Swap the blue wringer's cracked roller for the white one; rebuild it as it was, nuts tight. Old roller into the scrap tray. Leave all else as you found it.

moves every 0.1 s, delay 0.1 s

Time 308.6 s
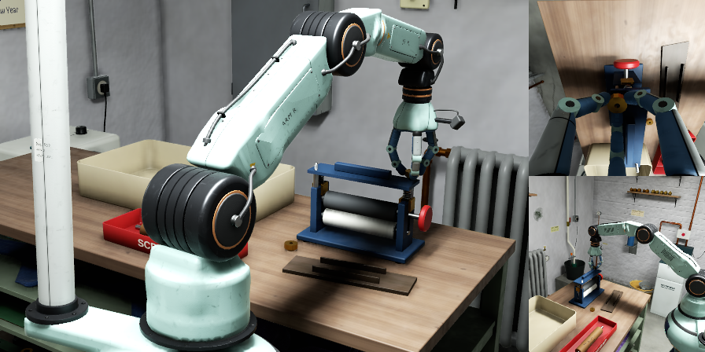C517 R577615618501600500403501475023t500481646i518510646m483510646e526541549

R500500500500553501500
R500501500499554500500
R499501500499555500500
R499501500500554500500m514490492
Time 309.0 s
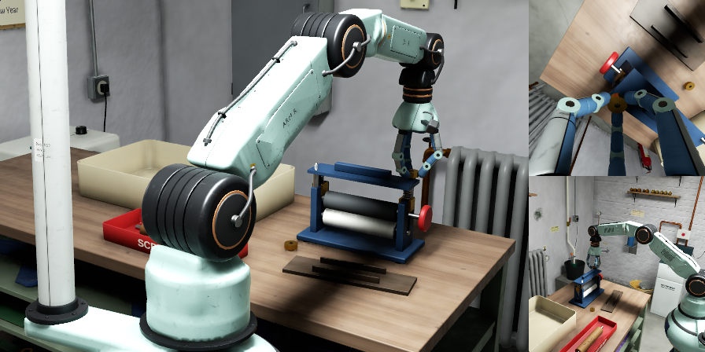C517 R577615617500600499410500545023t500481646i518510646m483510646e526542549

R500501500500554500500
R500500500500555500500
R500500500500554500500
R500501500500554500500
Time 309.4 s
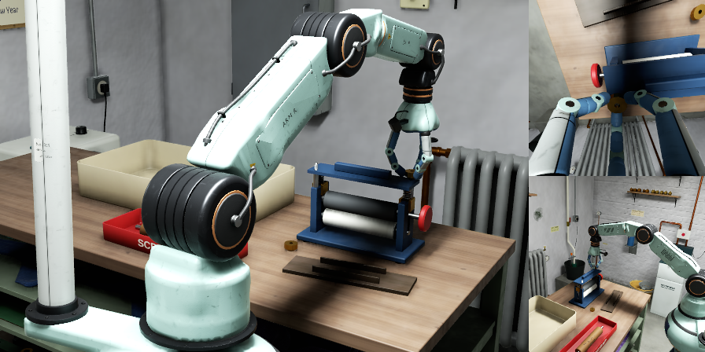C517 R577615617500600500473500596023t500481646i517510646m483510646e526542549

R500501500500554500500
R500500501500554500500
R500500501500554500500
R500501500500555499500
